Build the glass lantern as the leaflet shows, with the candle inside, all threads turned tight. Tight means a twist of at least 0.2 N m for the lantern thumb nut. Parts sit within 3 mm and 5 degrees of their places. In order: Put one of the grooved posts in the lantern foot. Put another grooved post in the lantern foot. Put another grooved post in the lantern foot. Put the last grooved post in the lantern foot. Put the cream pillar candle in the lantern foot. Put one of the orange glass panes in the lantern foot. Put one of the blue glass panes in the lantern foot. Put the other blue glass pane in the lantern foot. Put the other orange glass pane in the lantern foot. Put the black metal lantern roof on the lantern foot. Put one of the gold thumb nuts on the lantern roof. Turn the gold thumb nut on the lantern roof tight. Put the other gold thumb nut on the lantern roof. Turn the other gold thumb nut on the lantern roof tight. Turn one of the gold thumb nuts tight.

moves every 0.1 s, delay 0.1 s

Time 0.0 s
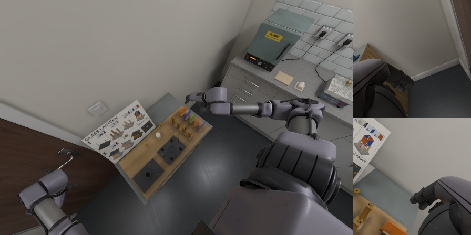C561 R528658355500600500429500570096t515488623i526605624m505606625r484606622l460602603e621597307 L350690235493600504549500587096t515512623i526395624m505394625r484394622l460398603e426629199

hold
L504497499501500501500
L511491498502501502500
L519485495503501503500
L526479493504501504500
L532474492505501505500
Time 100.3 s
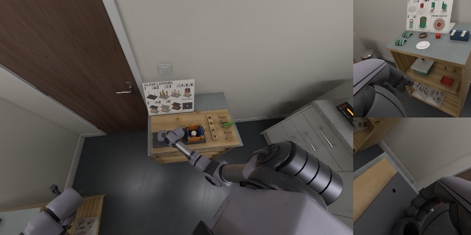C561 R476734327497596528401500490050t515514624i523579625m505579625r489540566l473538560e547658260 L382670227475594523553493584096t515512623i526395624m505394625r484394622l460398603e449651172

Ri500495500
Ri500495500m500496500
Ri500495500m500496500
Ri500495500m500496500
Ri500495500m500496500
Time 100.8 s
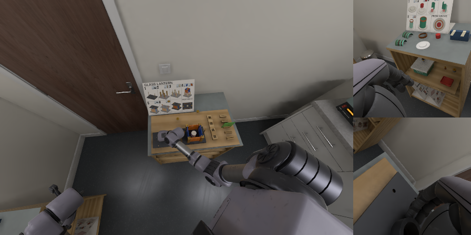C561 R476734327497596528401500490044t514513624i523572625m505573625r489540566l473538560e547658260 L381670227475594523553493584096t515512623i526395624m505394625r484394622l460398603e449651172

Ri500495500m500496500
Ri500501500m500496500
Ri500501500m500496500
R501500500t501503500i500498500m500501500
Rt501513499i499492499m500496499r500500499l500500499
Rt502522497i499488498m500492497r500500497l500500497
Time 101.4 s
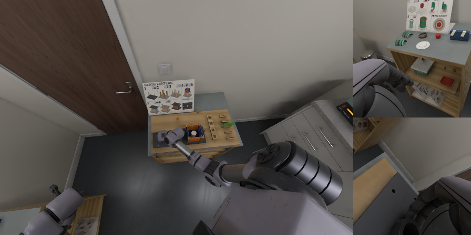C561 R476734327497596528401500490040t515514624i522569626m505569625r489540566l473538559e547658260 L381670227475594523553493584096t515512623i526395624m505394625r484394622l460398603e449651172

Rt501522496i499488497m500490496
Rt502523496i499486496m500488496r500500497
Rr500500497l500500498
Rt502524495i499486496m500488496l500500498
Rr500500497l500500498
Rt502525495i499486496m500488496r500501497l500500498
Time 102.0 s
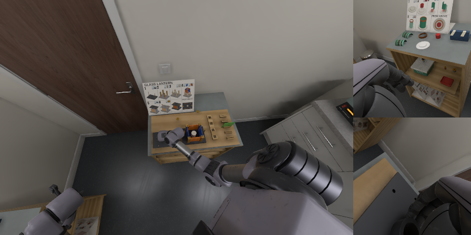C561 R476734327497596528400500490037t515516624i522568626m505568625r489540560l473538555e547658260 L381670227475594523553493584096t515512623i526395624m505394625r484394622l460398603e449651172

Rt502526495i499485496l500501498
Rr500501498l500501498
Rt502527494m500487495r500501498l500501498
Rl500501498
Rt502528493i499484495r500501499
hold
R500499500t503529493m500486495r500501499l500501499
R500498500
R500492500t503530493i499483495
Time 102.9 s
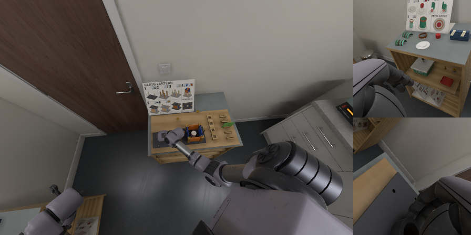C561 R476734326497596528400500490037t514516624i522568626m505568625r488542556l472540551e548658260 L381670227475594523553493584096t515512623i526395624m505394625r484394622l460398603e449651172

R499483500
R499470501
R499457501
R500447500
R501442500
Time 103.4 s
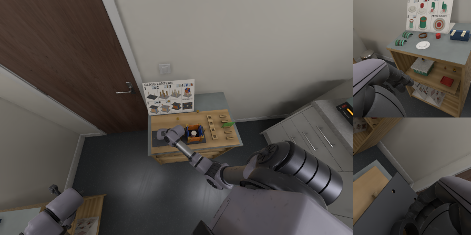C562 R476720326497596528401500490037t515516624i522568626m505568625r488543556l472540550e549658255 L382670227475594523553493584096t515512623i526395624m505394625r484394622l460398603e449651172

R510442502
R525450504
R541464506
R553482508
R560495509
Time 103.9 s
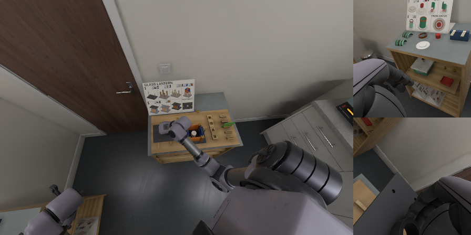C562 R488695328497596528400500490037t514516624i522568626m505568625r488543556l472540550e565659257 L381670227475594523553493584096t515512623i526395624m505394625r484394622l460398603e449651172

R560500509
R561501508
R561502508
R557503508
R553503507
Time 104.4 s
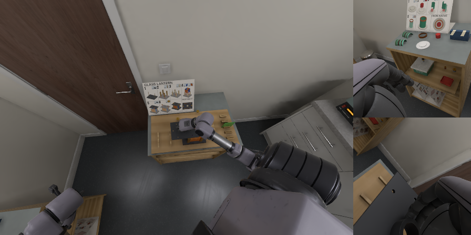C562 R520696332497596528401500490037t514516624i522568626m505567625r488543556l472540550e610642272 L382670227475594523553493584096t515512623i526395624m505394625r484394622l460398603e449651172

R541507505
R523514503
R509514501
R503507501
hold
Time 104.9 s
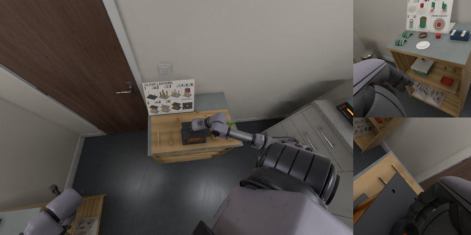C562 R535701334497596527401499490037t514515624i522568626m505567625r488543556l472540550e622631278 L381670227475594523553493584096t515512623i526395624m505394625r484394622l460398603e449651172

hold
hold
R499499500500500499500
R497499499500501499500
hold
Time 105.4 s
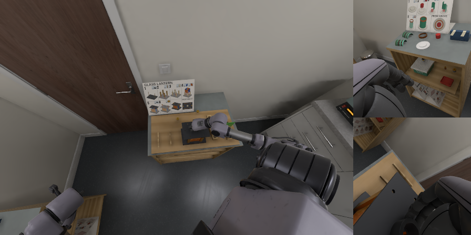C562 R535701334498596527401500490037t514515624i522568626m505567625r488543556l472540550e621632277 L382670227475594523553493584096t515512623i526395624m505394625r484394622l460398603e449651172

R499500500
R500501501
hold
R500502499
R500503500
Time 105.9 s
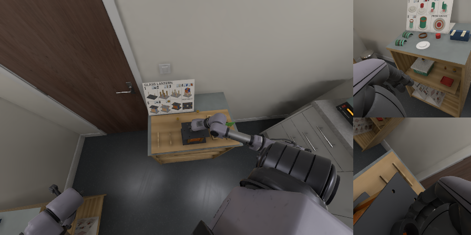C562 R535702334498596528400500491037t514515624i522568626m505567625r488543556l472540550e620633276 L381670227475594523553493584096t515512623i526395624m505394625r484394622l460398603e449651172

R500504500
R500504500
R500504500
R500504500
R500504501
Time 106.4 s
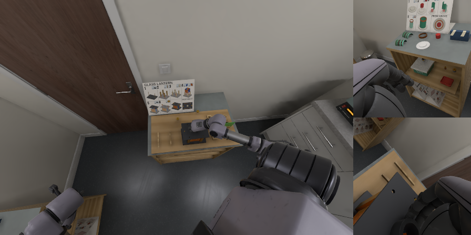C562 R535705334498596527400500491037t514515624i522568626m505567625r488543556l472540550e618635274 L381670227475594523553493584096t515512623i526395624m505394625r484394622l460398603e449651172

R500504501
R500504500
R500504500
R500504500
R500499500
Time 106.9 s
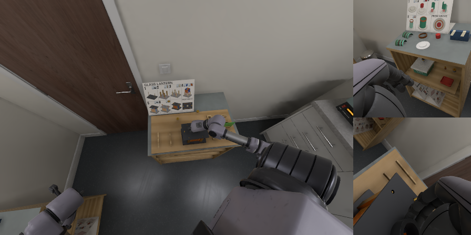C561 R535707334498596528400501491037t514516624i522568626m505568625r488543556l472540550e617637273 L382670227475594523553493584096t515512623i526395624m505394625r484394622l460398603e449651172

hold
hold
hold
hold
hold
R501493500
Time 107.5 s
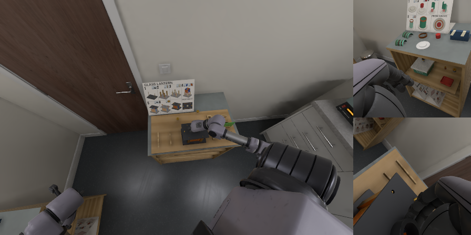C562 R535707334498596528400501491037t514516624i522568626m505568626r488543556l472540550e617637273 L382670227475594523553493584096t515512623i526395624m505394625r484394622l460398603e449651172

R501488500
R500486500
R499488500
R499492499
hold
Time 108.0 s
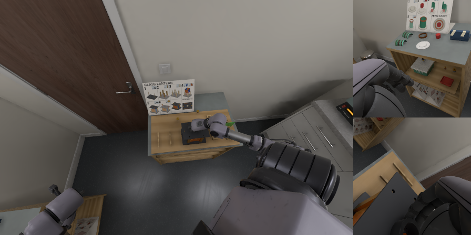C562 R535701334498596528400501491037t514516624i522568626m505568626r488543556l472540550e620633276 L381670227475594523553493584096t515512623i526395624m505394625r484394622l460398603e449651172

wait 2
R500499501
hold
R501500502501501500500
hold
R500501500
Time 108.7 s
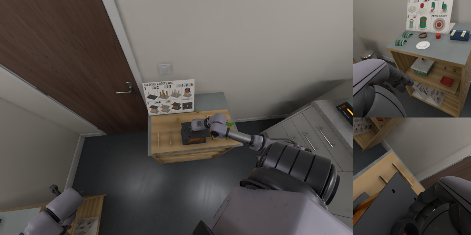C562 R535702334498596528400501492037t514516624i522568626m505568626r488543556l472540550e620633276 L381670227475594523553493584096t515512623i526395624m505394625r484394622l460398603e449651172

R500502500
R500503500
R500504500
R500504500
R500504500
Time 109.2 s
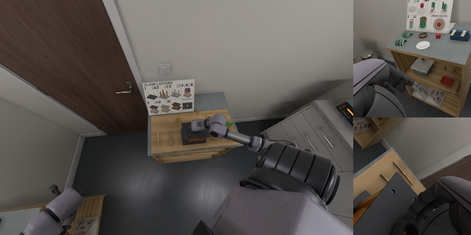C562 R535704334498596528400501492037t514516624i522568626m505568626r488543556l472540550e619634274 L381670227475594523553493584096t515512623i526395624m505394625r484394622l460398603e449651172

R500504501
R500505500
R500505500
R500504500
R500504500t503531492i499484495
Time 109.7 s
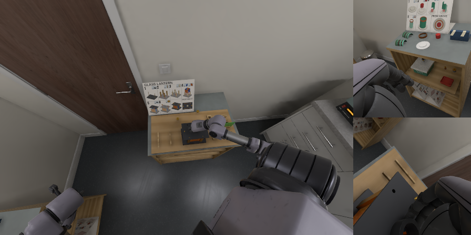C562 R535707334498596528400500492037t515515625i522567626m505567625r488543556l472540550e618636273 L382670227475594523553493584096t515512623i526395624m505394625r484394622l460398603e449651172

R500499500
hold
hold
R500499500500500500500
hold
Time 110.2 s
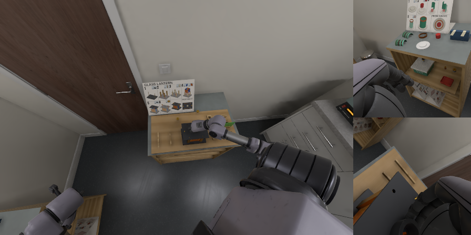C562 R535707334498596528400500492037t515515625i522567625m505567625r488543556l472540550e618636273 L382670227475594523553493584096t515512623i526395624m505394625r484394622l460398603e449651172

hold
R500493501
R500488501
R500486501
R500489500
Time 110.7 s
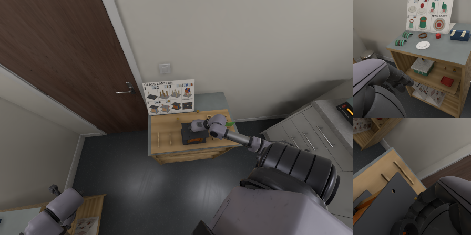C562 R535704334498596528400500492037t515515625i522567625m505567625r488543556l472540550e620633275 L382670227475594523553493584096t515512623i526395624m505394625r484394622l460398603e449651172

R499492500
hold
hold
R500499500
hold
R500500500500500499500
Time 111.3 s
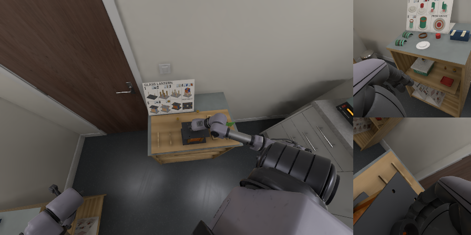C562 R535701334498596528400500492037t515515625i522567625m505567625r488543556l472540550e621632276 L381670227475594523553493584096t515512623i526395624m505394625r484394622l460398603e449651172

R500501500
R500501500500500499500
R500501500
R500502500
R500504500
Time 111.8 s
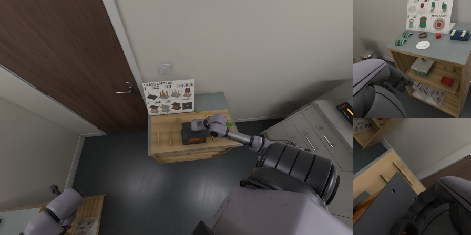C562 R535702334499596528400501492037t515515625i522567625m505567625r488543556l472540550e619634275 L381670227475594523553493584096t515512623i526395624m505394625r484394622l460398603e449651172

R500504500
R500504500
R500504500
R500504500
R500504500t501532492i499485496
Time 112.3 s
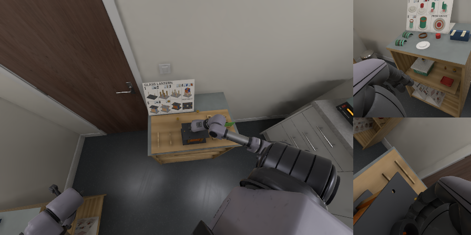C562 R535705334499596528400501492037t515515625i522567625m505567625r488543556l472540550e618636274 L381670227475594523553493584096t515512623i526395624m505394625r484394622l460398603e449651172

R500505500
R499504500
R499504500
hold
R500499500
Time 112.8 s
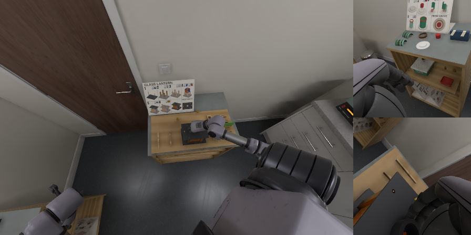C562 R535707334499596528400501492037t514515624i522567626m505567625r488543556l472540550e616637272 L382670227475594523553493584096t515512623i526395624m505394625r484394622l460398603e449651172

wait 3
R500499500
hold
R500500501t502522496i499489497m500491497
Rt501507499i500497499m500497499
Rt500499500i500501500m500501500
hold
Ri500501500m500501500
R501500500t499500500i500501500m500501500
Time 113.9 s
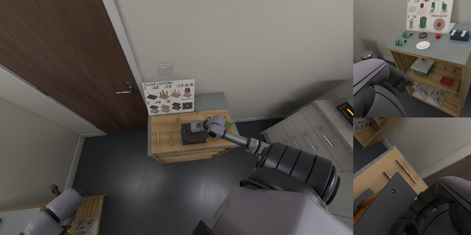C562 R535707334499596528400501492042t514513625i522570626m505569626r488543556l472540550e617637273 L381670227475594523553493584096t515512623i526395624m505394625r484394622l460398603e449651172

Rt500497500i500503500m500503500
Rt500495499i501509499m500510499r500499503l500499503
Ri501512499m500511499r500499505l500499504
Rt501499500i501509500m500508500r500499505l500499504
Rt501503500i500503500r500499506l500499505
Rr500499505l500499504
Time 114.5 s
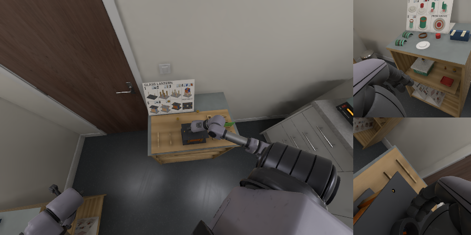C561 R535707334499596528400501492056t514509624i524581625m505580625r488541561l473539555e617637273 L381670227475594523553493584096t515512623i526395624m505394625r484394622l460398603e449651172

Rt500504500r500499505l500499504
hold
R500498500
R500489501l500499501
R499483506500504500500
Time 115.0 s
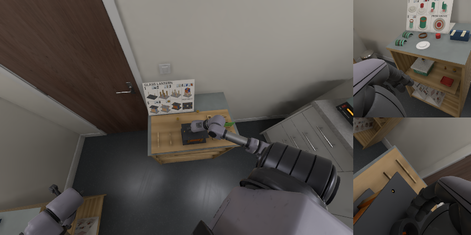C562 R535705334499596528400501492052t515513624i524580625m505580625r489540566l473538559e618636274 L381670227475594523553493584096t515512623i526395624m505394625r484394622l460398603e449651172

R499489522498516501500
R498500537495529502500
R500509548494537502500
R503514553494541502500
R508517555495543504500
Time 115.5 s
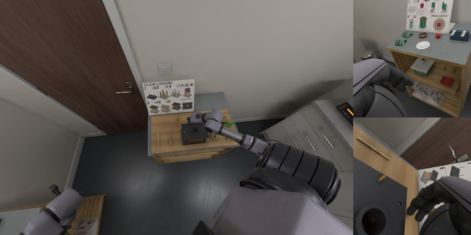C561 R536706353508598517409500542052t515513624i524580625m505580625r489540566l473537560e608642278 L381670227475594523553493584096t515512623i526395624m505394625r484394622l460398603e449651172

R513517553496543505500
R518517551497543505500
R521517551498543506500
R523518551498544506500
R522520549498541506500
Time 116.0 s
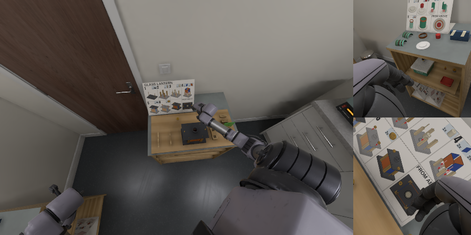C562 R545715380505600503466499594052t515513624i524580625m505580626r489540566l473537560e591648287 L382670227475594523553493584096t515512623i526395624m505394625r484394622l460398603e449651172

R518528542498535505500
R514534531499527503500
R508535517500516501500
R503529507500507500500
R501517500
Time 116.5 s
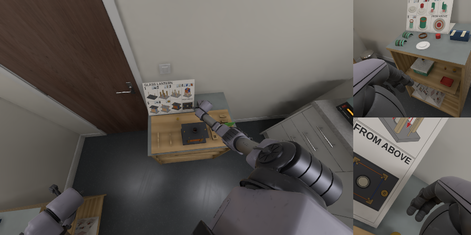C561 R552730394499600499507501600052t515513624i524580625m505580626r489540566l473537560e570647299 L381670227475594523553494584096t515512623i526395624m505394625r484394622l460398603e449651172

hold
hold
R500500500
R499501500t500502500i500498500m500498500
R499507500t500505500i500495500m500495500
